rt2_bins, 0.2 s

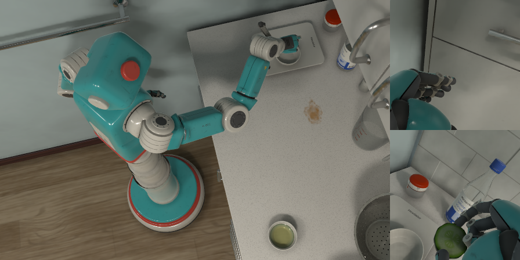R 515 -212 1095, 33 23 -91, 80 -59 14, 16, tips 10 14 73, 11 50 73, 4 29 45, -6 27 40, -14 27 36. L 186 83 771, 16 -88 -45, -97 -21 7, 63, tips 10 8 81, 14 -69 82, 3 -70 83, -8 -70 80, -19 -69 68. Camera -119 -518 2201, 21 28 -94, 67 -74 -7

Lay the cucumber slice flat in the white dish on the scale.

0 149 137 138 123 129 133 249 128 128 128 128 128 128 128 128 128 128 128 128 128 128 128 128 128 128 128 128 128 0 128 128 128 128 128 128 128 128 128 128 128 128 128 128 128
